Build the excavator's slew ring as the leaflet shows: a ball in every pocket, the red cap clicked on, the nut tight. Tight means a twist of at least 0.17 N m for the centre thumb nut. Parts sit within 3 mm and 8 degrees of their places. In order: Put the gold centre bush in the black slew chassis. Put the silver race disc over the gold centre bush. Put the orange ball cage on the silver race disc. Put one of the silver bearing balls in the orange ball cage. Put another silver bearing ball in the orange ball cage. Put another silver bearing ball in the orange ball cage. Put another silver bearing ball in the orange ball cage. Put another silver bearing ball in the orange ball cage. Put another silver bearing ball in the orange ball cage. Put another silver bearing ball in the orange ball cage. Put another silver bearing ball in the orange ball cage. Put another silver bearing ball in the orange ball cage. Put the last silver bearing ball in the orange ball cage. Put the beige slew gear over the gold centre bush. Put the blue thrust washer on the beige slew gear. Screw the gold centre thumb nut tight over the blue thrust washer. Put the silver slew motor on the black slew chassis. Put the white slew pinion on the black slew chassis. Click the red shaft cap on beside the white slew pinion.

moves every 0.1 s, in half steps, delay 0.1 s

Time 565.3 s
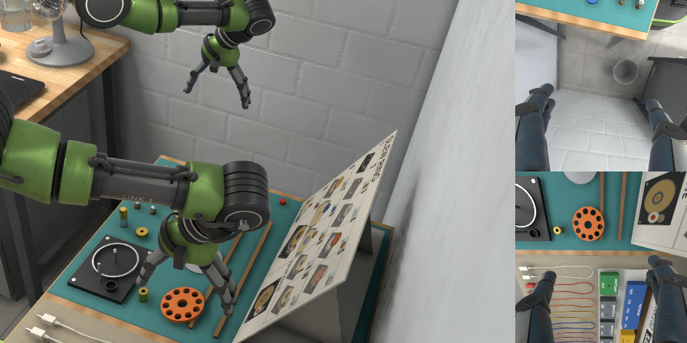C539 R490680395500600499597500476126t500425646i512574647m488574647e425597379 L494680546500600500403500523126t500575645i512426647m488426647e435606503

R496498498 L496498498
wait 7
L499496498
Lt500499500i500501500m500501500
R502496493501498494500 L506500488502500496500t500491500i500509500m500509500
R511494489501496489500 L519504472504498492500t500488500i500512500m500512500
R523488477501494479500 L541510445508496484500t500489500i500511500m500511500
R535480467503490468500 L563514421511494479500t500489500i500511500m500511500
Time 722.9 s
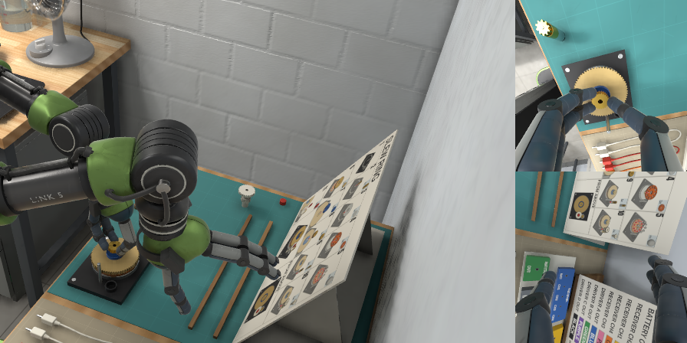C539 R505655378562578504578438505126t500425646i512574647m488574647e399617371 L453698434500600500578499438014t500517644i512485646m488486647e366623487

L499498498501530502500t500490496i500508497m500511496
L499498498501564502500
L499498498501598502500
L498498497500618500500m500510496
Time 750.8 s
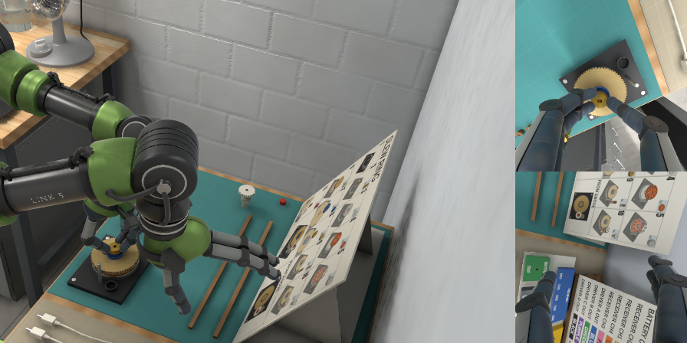C539 R505655378562578504578438505126t500425646i512574647m488574647e399617371 L453698434501600500419501441014t500516644i512486647m488484647e387626475

L497500500501360502500m500501499
L497500500500348500500m500502499
L497498500499344498500m500502499
L497498500499348498500
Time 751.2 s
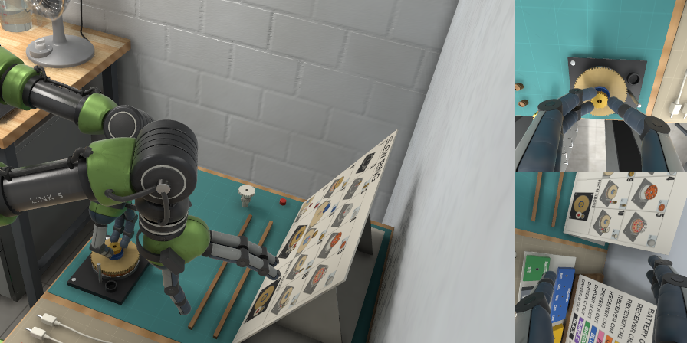C539 R505655378562578504578438505126t500425646i512574647m488574647e398617371 L453698434500600502473502404016t500518644i512485646m488483647e378626478

L497498500498360497500m500502499
L499498498498374497500i500501499
L500498497498394497500t500503501i500499500m500504500
L500498497498422497500
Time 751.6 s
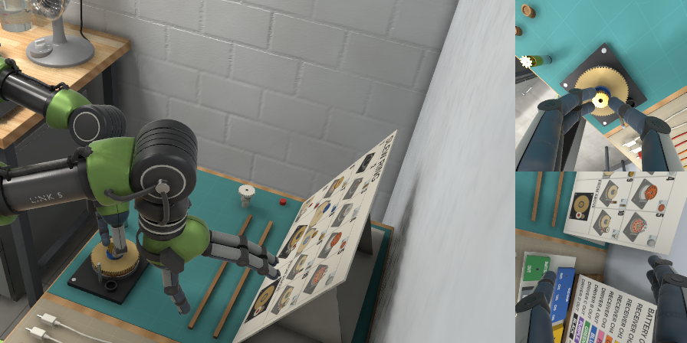C539 R504655378562578504578438505126t500425646i512574647m488574647e399617371 L453698434499600502550502414017t500518644i512485646m488485646e368624484

L500498497498466497500t500503501
L499498498499522498500t500497499i500503499m500502499
L497498500500572500500t500492498i500507498m500505498
L499498498500606500500t500488496i500510497m500508497
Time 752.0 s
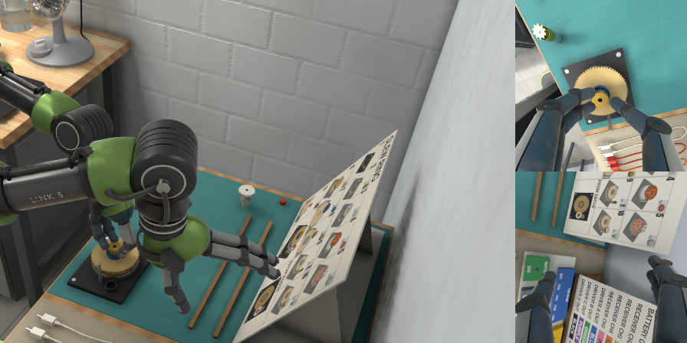C539 R505655378562578504578438505126t500425646i512574647m488574647e399617371 L453698434499600500572501431019t500521645i512484646m488486647e367624486

L498498497499626498500i500509497m500507497
L498498497499640498500t500490497i500509497m500508497
L498498497497650500500i500510497
L498498497498652501500
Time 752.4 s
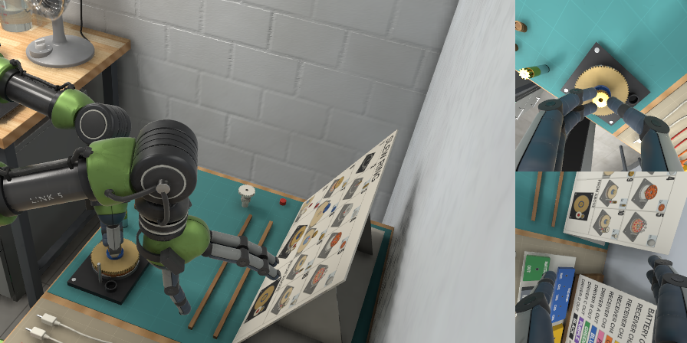C539 R505655378562578504578438505126t500425646i512574647m488574647e399617371 L453698434500600502517502402013t500517644i512486646m488488646e371625481

L498498497497648502500
L496498498498638501500
L496496498500620503500t500494498i500508497m500506498
L498496497500572503500t500498499i500502499m500502499
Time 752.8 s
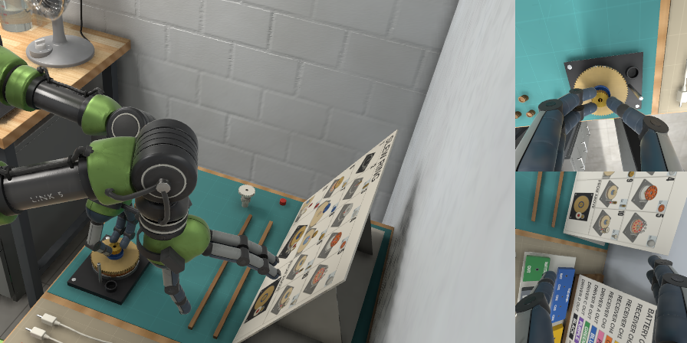C539 R505655379562578504578438505126t500425646i512574647m488574647e399617371 L453698434501600501439501420012t500516644i512485647m488488646e383626477

L498498497500516503500t500501500i500499500m500499500
L499498496500448503500i500499500
L499498496500396500500t500501500
L500498497500362500500
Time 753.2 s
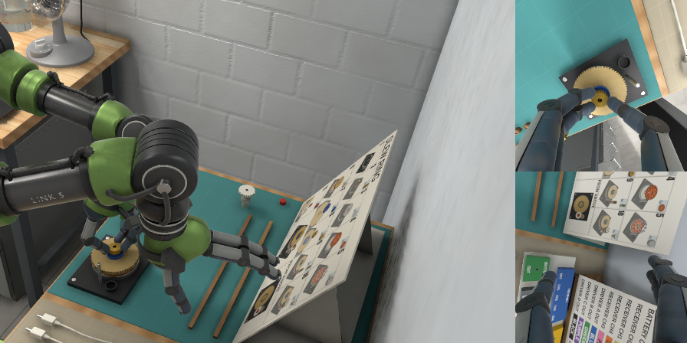C539 R505655378562578504578438505126t500425646i512574647m488574647e399617371 L453698434500600500423500436016t500517644i512483647m488485646e386626475

L499500498500350500500
L499500498500346500500m500503499
L499498498499348498500
L499498498498358497500m500504499
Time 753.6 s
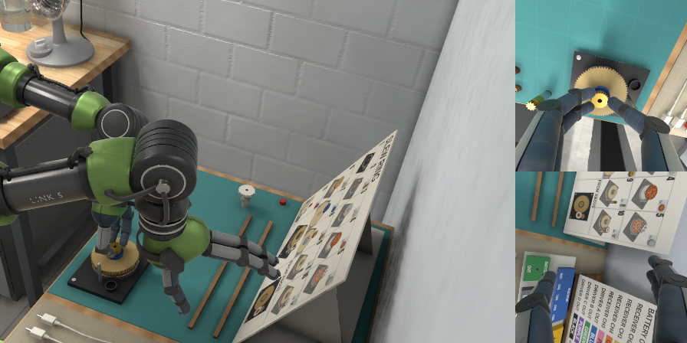C539 R504655378562578504578438505126t500425646i512574647m488574647e399617371 L453698434499600502492502400017t500518644i512483647m488484647e375625480

L500496500498372497500
L500498500498392497500i500503499m500502499
L502498499499420496500t500495499i500507498m500505499
L500498497499450496500t500490496i500510496m500508497
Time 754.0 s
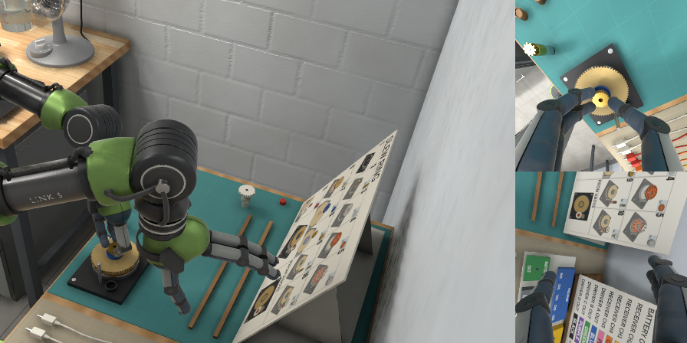C539 R504655378562578504578438505126t500425646i512574647m488574647e399617371 L453698434498600501562502422016t500518644i512484647m488486646e367624485

L500498497500474497500i500509497
Lt500491497i500510497m500509497
hold
Lm500509497
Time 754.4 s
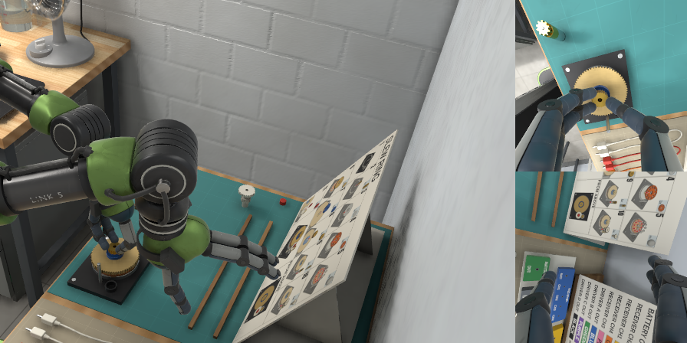C539 R505655378562578504578438505126t500425646i512574647m488574647e399617371 L453698434500600500578500438012t500515643i512485646m488486646e367624486

Lt500494498i500510496
L499500498500502500500t500498500i500508497m500506498
L497502500500528500500t500502501i500505498m500503499
L497502500500560500500
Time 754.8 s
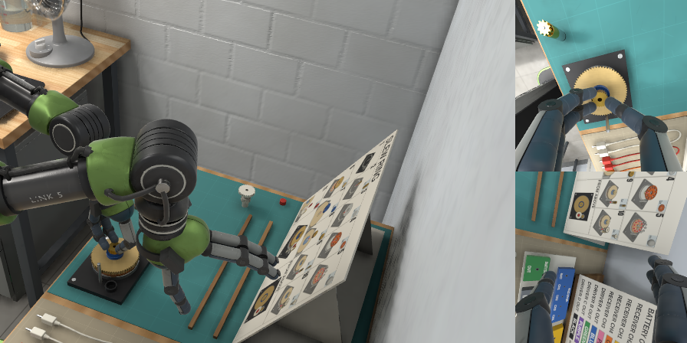C539 R504655378562578504578438505126t500425646i512574647m488574647e399617371 L453698434500600500578500437011t500514643i512485647m488487646e367624486

L497502500500592500500
L498500497500616500500
L498500497498632501500t500498500i500503499m500502500
L498500497497646500500
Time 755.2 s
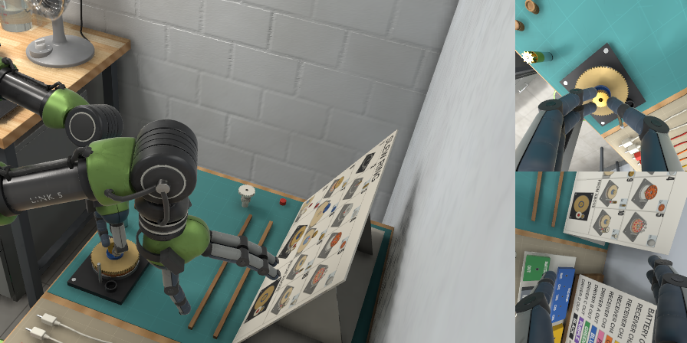C539 R505655378562578504578438505126t500425646i512574647m488574647e399617371 L453698434500600502539502408013t500517644i512486646m488487646e368624484

L496500498496652501500
L496500498497652502500i500505499m500502499
L496500498498646501500t500497499i500506498m500503498
L496500498500636503500
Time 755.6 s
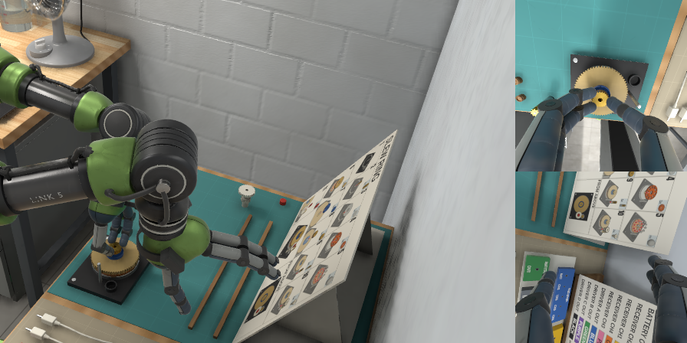C539 R505655378562578504578438505126t500425646i512574647m488574647e399617371 L453698434501600501459501409013t500516644i512485647m488487646e378626479

L496500498500608503500t500498499i500504498m500502499
L496500498498558504500t500500501i500500499m500500501
L498500497498496501500t500502500i500498500m500499500
L498500497498432501500m500499500
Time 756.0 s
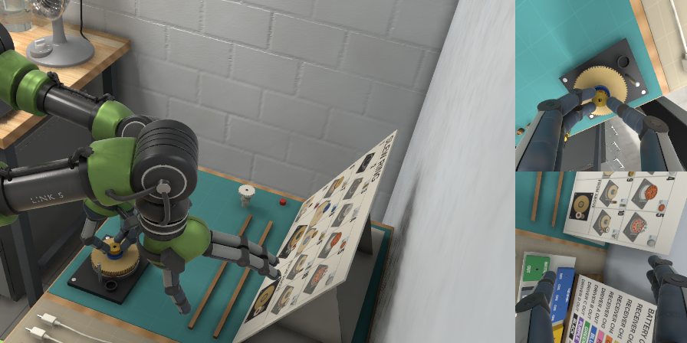C539 R505655378562578504578438505126t500425646i512574647m488574647e399617371 L453698434501600500419501442014t500516644i512484646m488486646e387626475

L499500496500384500500
L500498497498358501500
L499498498497348500500m500501500
L499498498499346498500
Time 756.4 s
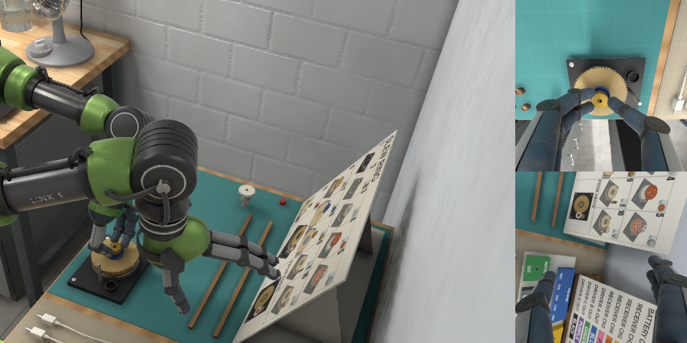C539 R505655378562578504578438505126t500425646i512574647m488574647e399617371 L453698434500600501467501406017t500518644i512483646m488483647e381626478

L499498498499350498500
L499498498498364497500m500502500
L500498500498378497500t500504502i500501500m500501500
L502498499499402496500i500501500m500505500
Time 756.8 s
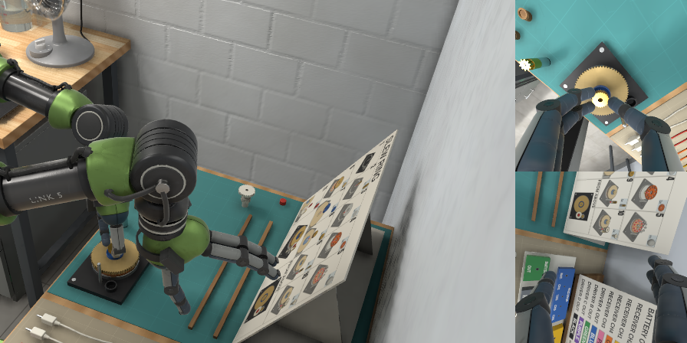C539 R504655378562578504578438505126t500425646i512574647m488574647e399617371 L453698434499600501546502411017t500518644i512483647m488485647e369624483

L502498499499430496500t500500501i500502499m500502499
L500498497498478497500t500493498i500506498m500506498
L498498497499534498500t500488496i500509497m500509496
L496498498500580500500t500489496i500509497m500510496
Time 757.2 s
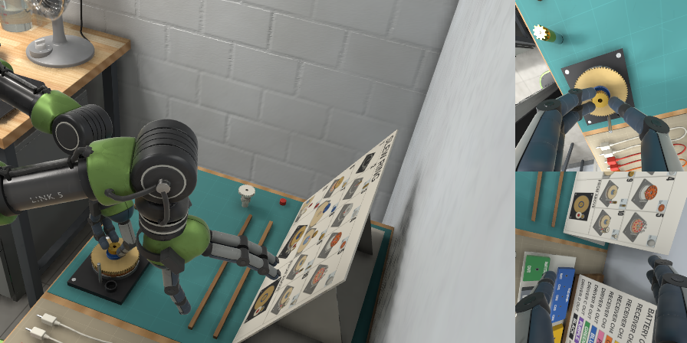C539 R505655378562578504578438505126t500425646i512574647m488574647e399617371 L453698434500600500573500432015t500518645i512485646m488485647e366624486

L498498497500612500500t500490496i500510497m500511496
L498498497500630500500i500509497m500509497
L498498497497642500500
L496498498497648500500
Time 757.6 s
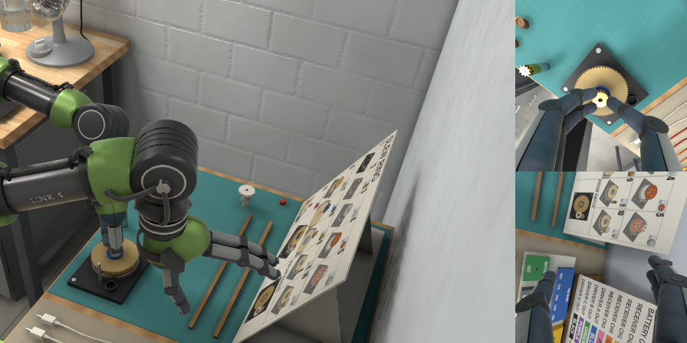C539 R505655378562578504578438505126t500425646i512574647m488574647e399617371 L453698434500600502522502402012t500516644i512486646m488487646e370624482

L496498498497650502500
L496500498498644501500
L496500498500636503500t500496500i500508498m500506498
L496500498500610503500t500499500i500504499m500504499
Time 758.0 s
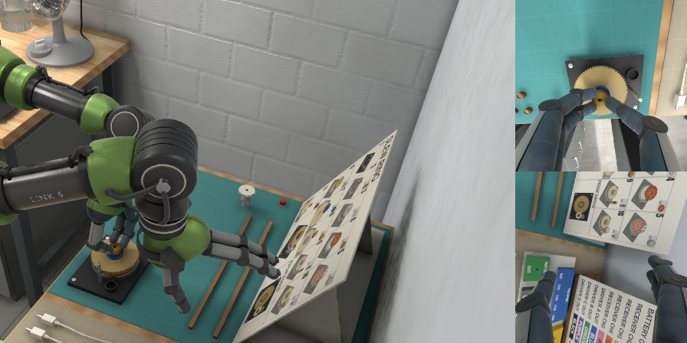C539 R505655379562578504578438505126t500425646i512574647m488574647e399617371 L453698434501600500443501418010t500514643i512486646m488487646e381626478

L496500498500562503500t500500499i500501500m500501500
L498500497501502502500t500501500i500499500m500499500
L498500497501436502500
L499500496503386500500t500501500
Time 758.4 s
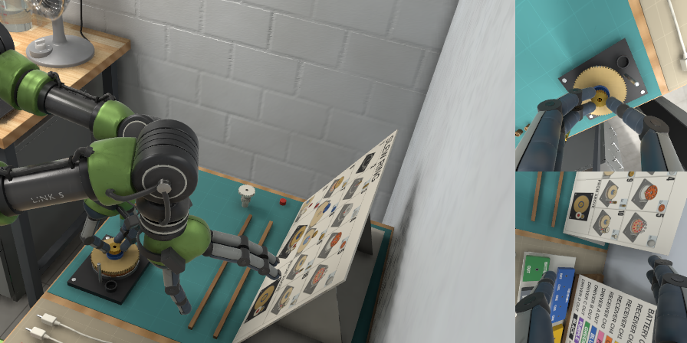C539 R505655378562578504578438505126t500425646i512574647m488574647e399617371 L453698434500600499421500439014t500516643i512484647m488485647e387626475

L500500497500358500500i500501499
L499500498500348500500m500502499
L498500501500344500500m500504499
L498498501499348498500m500504498
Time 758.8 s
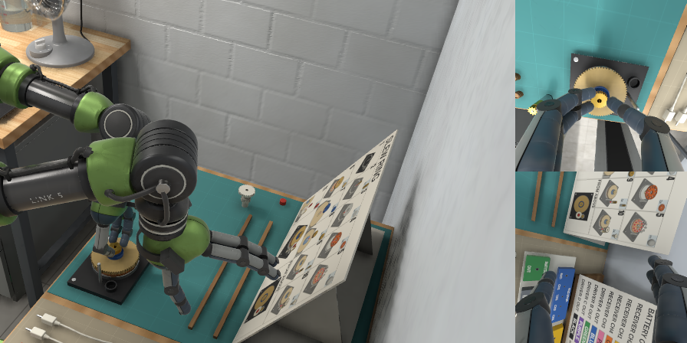C539 R505655378562578504578438505126t500425646i512574647m488574647e399617371 L453698434500600501485501401016t500517643i512484646m488483647e378626479

L499498498499360498500m500504498
L500498500498374497500t500499500
L502498499499398496500t500500501i500502500
L502498499499426496500t500495499i500506498m500505499
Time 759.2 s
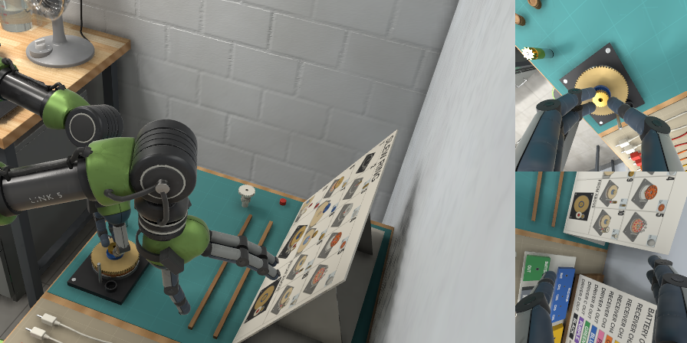C539 R504655378562578504578438505126t500425646i512574647m488574647e399617371 L453698434498600501558502419015t500517643i512484646m488486646e368624484

L500498497499454496500t500492498i500507498m500506499
Lt500495498i500505498m500505499
Lt500496498i500505498m500506498
L499500498t500501500i500502499m500503499
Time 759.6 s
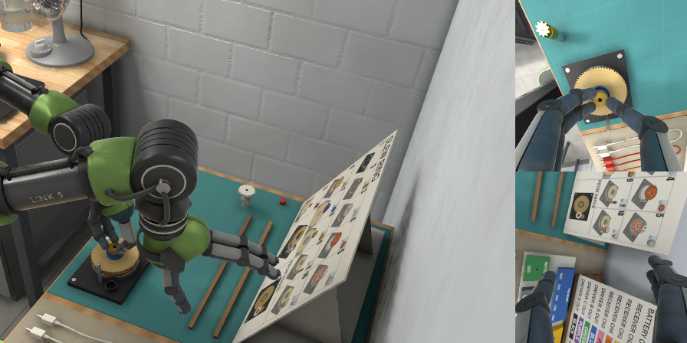C539 R505655378562578504578438505126t500425646i512574647m488574647e399617371 L453698434500600500578500437012t500515643i512486646m488486646e366624486

hold
Lt500501501i500501500
L499500498500506500500
L497502500501534502500
L496502498501568502500
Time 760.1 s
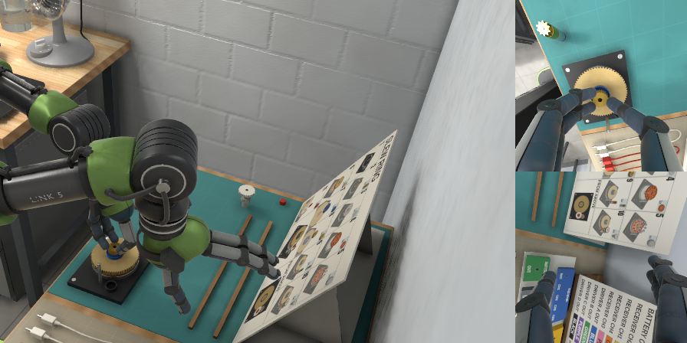C539 R505655378562578504578438505126t500425646i512574647m488574647e399617371 L453698434500600500578500437014t500516644i512485646m488486646e366623487

L496502498500600500500t500498499i500503499
L498502497500620500500m500502500
L498500497497636500500
L498500497497648500500t500497499i500504499
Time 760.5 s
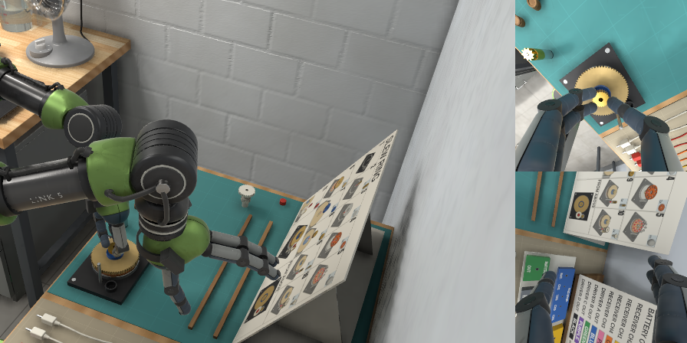C539 R505655378562578504578438505126t500425646i512574647m488574647e399617371 L453698434500600501543502410013t500517644i512485646m488488645e368624483

L499498498497652500500t500496499i500505498
L499500498498650501500t500495499i500507498m500501500
L499498498498642501500i500508498m500502500
L499498498500634503500t500495499i500508498
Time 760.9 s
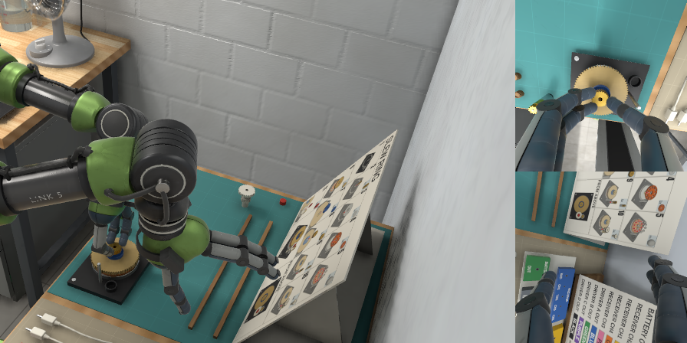C539 R504655378562578504578438505126t500425646i512574647m488574647e399617371 L452698434501600501464502407013t500516643i512484646m488488646e378626478

L498498497498594504500t500498499i500504499m500501500
L499498496498544504500t500501500i500500499m500499500
L501500494498474501500i500500499m500498500
L502500493500416500500
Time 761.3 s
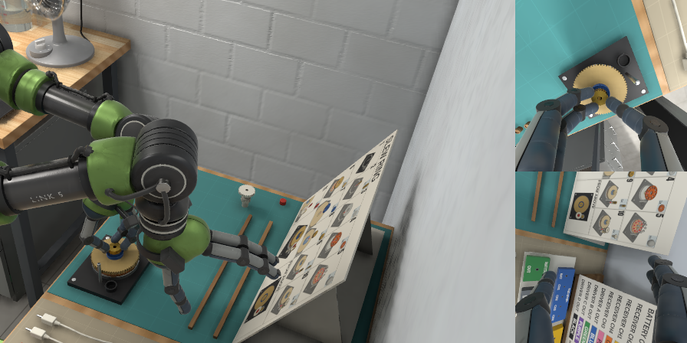C539 R505655379562578504578438505126t500425646i512574647m488574647e399617371 L452698434500600500419501442012t500515643i512482647m488490646e387626475

L502500493499374498500
L504498495499354498500
L502498496499346498500i500501500m500499500
L502498499499346498500m500501500
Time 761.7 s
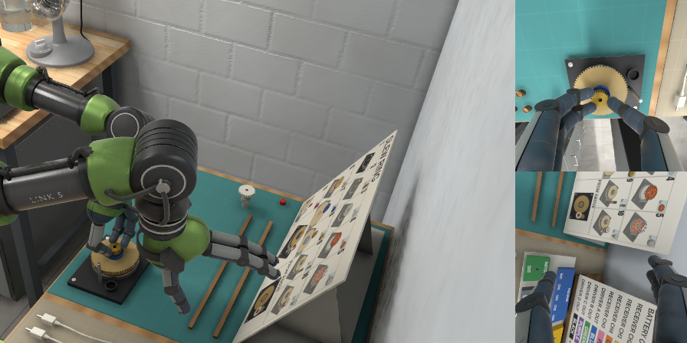C539 R504655378562578504578438505126t500425646i512574647m488574647e399617371 L453698434500600501463501407016t500517644i512482646m488486646e379626478

L499498498498354497500
L500498500498368497500m500503499
L499498498498384497500t500499499m500503499
L502498499498410497500m500504499
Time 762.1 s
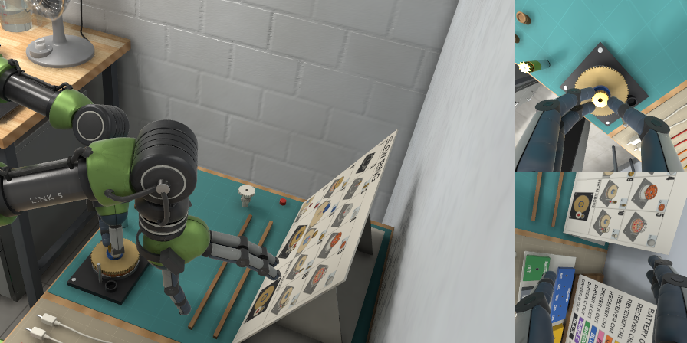C539 R505655378562578504578438505126t500425646i512574647m488574647e399617371 L453698434499600502544502410016t500517644i512483646m488485647e369624483

L500498497498438497500
L500498497498466497500
L499500498499484498500m500504499
Lm500505498
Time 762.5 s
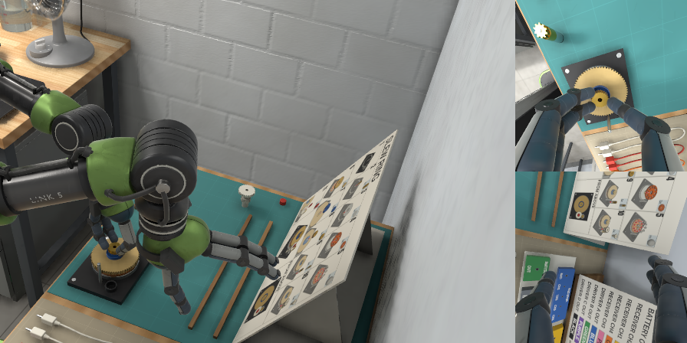C539 R505655378562578504578438505126t500425646i512574647m488574647e399617371 L453698434499600500577500436016t500517643i512483646m488485647e366624486

hold
Lm500506498
hold
Lt500500502i500504500m500501500
Lm500499500
Lt500503502i500499500
Lt500495498i500506498m500508497
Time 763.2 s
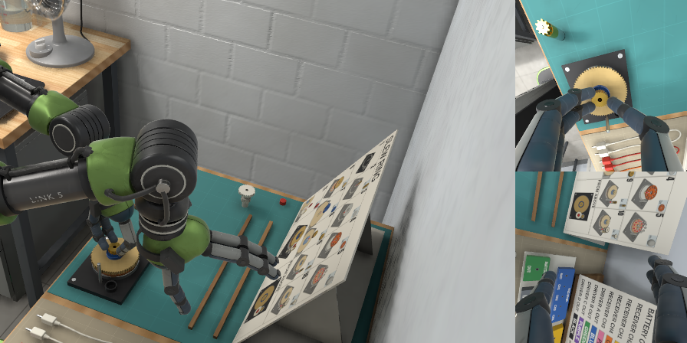C539 R505655378562578504578438505126t500425646i512574647m488574647e399617371 L453698434500600500578500438017t500518645i512483647m488484647e366623487

Lt500485493i500514494m500516494
Lt500477488i500521491m500522491
hold
Lt500486493
L500502500500506500500t500485493
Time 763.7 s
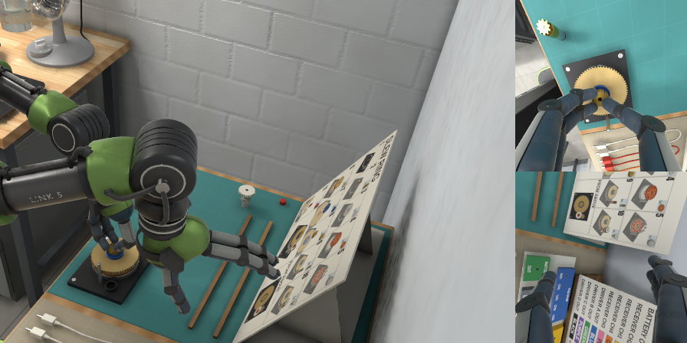C539 R504655378562578504578438505126t500425646i512574647m488574647e399617371 L453698434500600500578500438005t500510641i512487645m488489645e366623487

L500502500503522500500t500484492i500518492m500519491
L499502498503536500500
L499502498501546502500
L499502498500548500500
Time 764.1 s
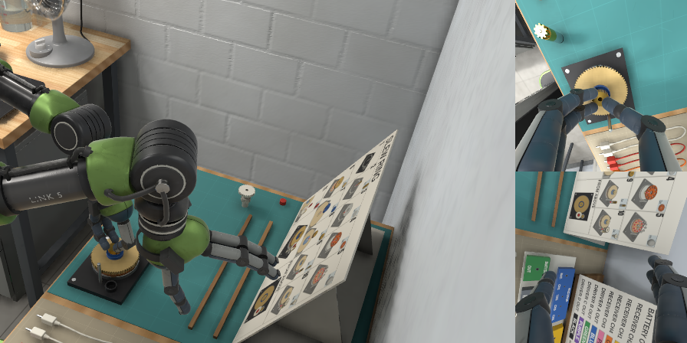C539 R504655378562578504578438505126t500425646i512574647m488574647e399617371 L453698434500600501573501431005t500510641i512487645m488489646e367624486

L499502498500550500500
L499502498499546498500
L499502498500536500500
L500502497500528500500
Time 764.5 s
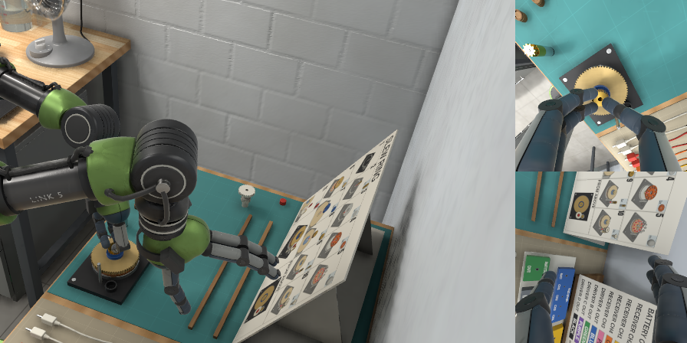C539 R505655378562578504578438505126t500425646i512574647m488574647e399617371 L453698434500600501553501415005t500510641i512487645m488489646e367624484

L500502497500522500500
L500502497500520500500
L500502497500518500500
L500502497500518500500
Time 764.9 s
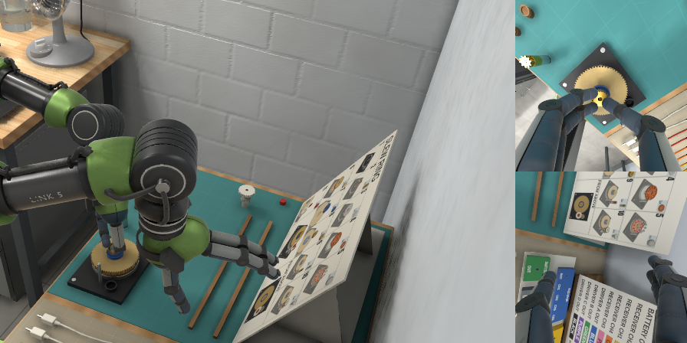C539 R504655378562578504578438505126t500425646i512574647m488574647e399617371 L453698434500600501541500409005t500510641i512487645m488489646e368624483

L500502497500518500500
L499500498500498500500
hold
hold
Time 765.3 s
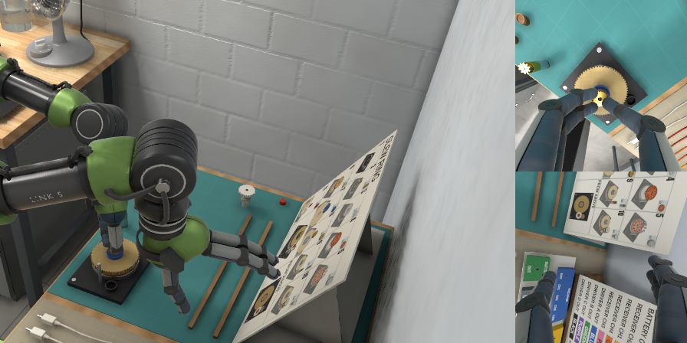C539 R504655378562578504578438505126t500425646i512574647m488574647e399617371 L453698434500600501535501406005t500510641i512487645m488489646e369624483

hold
hold
L497498500
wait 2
L499500498
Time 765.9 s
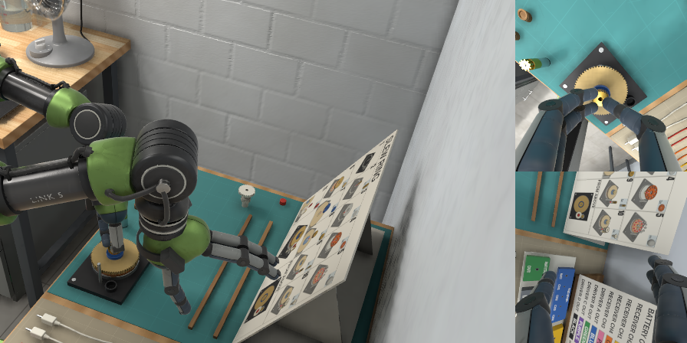C539 R505655378562578504578438505126t500425646i512574647m488574647e399617371 L453698434500600501538501408005t500510641i512487645m488489646e368624483

hold
Lt500488495i500514495m500514494
Lt500499500i500503499m500502498
Lt500510503i500494501m500492500
L499500498t500512504i500492501m500490501
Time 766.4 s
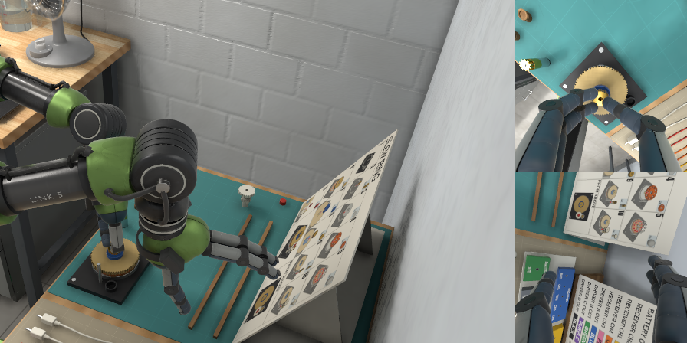C539 R504655378562578504578438505126t500425646i512574647m488574647e399617371 L453698434500600501538500408005t500510642i512487645m488489646e368624483

Lt500514504i500492501m500488502
Lt500510503m500493501
Lt500503500i500498500m500498500
Lt500499500
